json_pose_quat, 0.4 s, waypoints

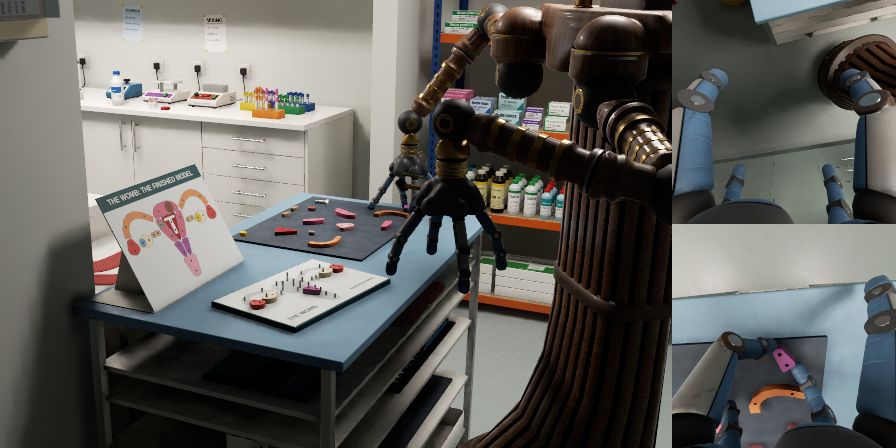R 242 -743 27, -1 0 -100, -10 99 0, 37, tips 0 -28 179, 134 0 167, 0 29 179, -133 0 168. L 479 430 235, 0 0 -100, -2 -100 0, 195, tips 0 110 179, 110 0 179, 0 -110 179, -110 0 179. Base. Camera 964 1904 774, -17 -94 -29, -98 17 1
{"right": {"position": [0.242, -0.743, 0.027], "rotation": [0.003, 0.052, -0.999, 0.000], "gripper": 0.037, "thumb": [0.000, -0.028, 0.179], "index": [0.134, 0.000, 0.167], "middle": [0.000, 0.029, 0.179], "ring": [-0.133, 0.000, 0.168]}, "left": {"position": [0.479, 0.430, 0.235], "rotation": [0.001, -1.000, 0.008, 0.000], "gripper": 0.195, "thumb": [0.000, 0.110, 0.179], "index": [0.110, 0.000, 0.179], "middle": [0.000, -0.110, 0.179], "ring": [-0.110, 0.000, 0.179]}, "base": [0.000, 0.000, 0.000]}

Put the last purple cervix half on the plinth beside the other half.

{"right": {"position": [0.242, -0.742, 0.034], "gripper": 0.022, "thumb": [0.000, -0.024, 0.178], "index": [0.131, 0.000, 0.169], "middle": [0.000, 0.023, 0.177], "ring": [-0.137, 0.000, 0.165]}}
